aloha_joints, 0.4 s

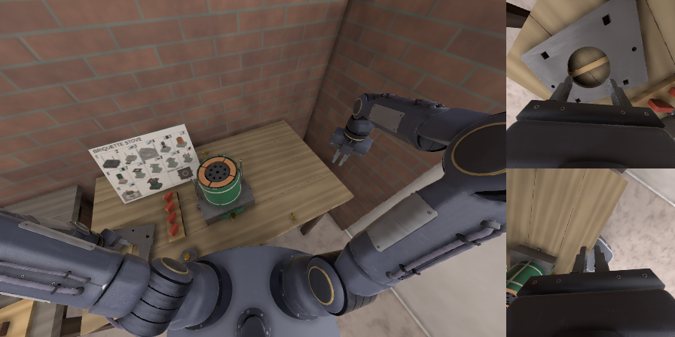R joints -8 14 -23 96 -15 67 29, 425 -346 1105, 0 0 -100, -61 -79 0, 13. L joints 57 26 -9 115 -12 22 9, 207 512 865, 0 -1 -100, 89 -45 0, 68. Torso joints 586. Base. Camera 45 -4 1592, 60 -4 -80, -6 -100 0
[0.997, 0.456, -0.157, 2.011, -0.215, 0.378, 0.165, 0.61, -0.142, 0.242, -0.403, 1.672, -0.266, 1.172, 0.511, 0.12, 0.586, 0.000, 0.000, 0.000]

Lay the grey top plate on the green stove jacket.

[1.017, 0.535, -0.160, 1.983, -0.205, 0.317, 0.167, 0.61, -0.145, 0.243, -0.402, 1.673, -0.269, 1.171, 0.514, 0.12, 0.587, 0.000, 0.000, 0.000]
